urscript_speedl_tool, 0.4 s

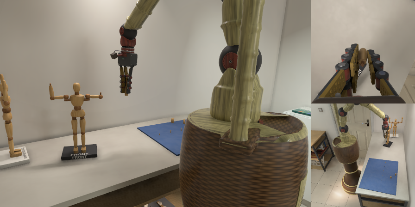R -140 212 1151, -4 100 1, 74 3 -67, 16. Base. Camera 1341, 1 24 97, 100 -3 0

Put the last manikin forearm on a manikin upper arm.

speedl(in_tool([-0.208, -0.046, -0.094, 0.01, -0.01, 0.09]), a=5)
rq_move(255)
set_base([0.000, 0.000, 0.000])
